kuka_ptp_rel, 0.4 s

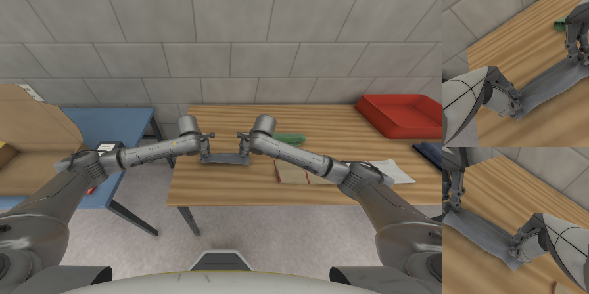R joints 42 40 -54 113 40 -82 69, 599 -109 63, -25 13 -96, 97 6 -24, 0, tips 17 42 134, 24 59 136, 7 58 135, -11 52 131. L joints 49 39 -63 112 41 -79 76, 599 72 62, -25 -13 -96, -97 7 24, 0, tips 17 -41 134, 26 -56 136, 7 -58 136, -11 -47 129. Torso joints 747. Base. Head 0 49. Camera 135 0 643, 66 0 -75, 0 -100 0

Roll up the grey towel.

R: PTP_REL {A1 0.07, A2 0.02, A3 0.15, A4 -0.18, A5 0.52, A6 0.16, A7 -0.34}
R: SET_thumb({thumb_x 0.0, thumb_y 1.2, thumb_z 0.1})
L: PTP_REL {A1 0.01, A2 0.00, A3 0.11, A4 -0.11, A5 0.30, A6 0.03, A7 -0.06}
L: GRIP(0.0)
